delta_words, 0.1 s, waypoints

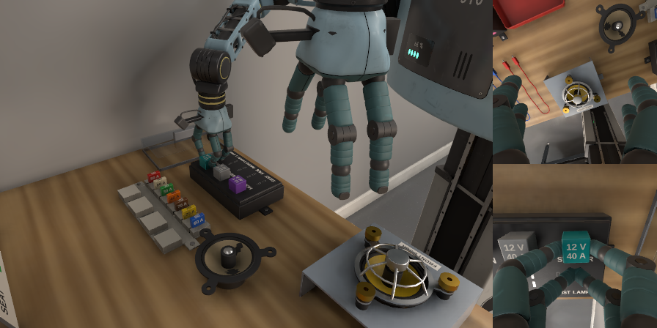R -75 423 723, -1 100 1, -62 -2 79, 20, tips 18 -17 129, 19 20 130, -19 4 130, -19 -4 130. L 86 172 316, 0 100 0, -24 0 97, 112, tips 19 66 131, 19 -66 131, -19 -66 131, -19 66 131. Base. Camera 1328, 0 52 85, 100 -1 0

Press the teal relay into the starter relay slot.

R down 1 away 1 tipnear 1 tipright 1 close 5t500499500i500501500m500501500r500498500 L right 0 tipaway 0 B500500500
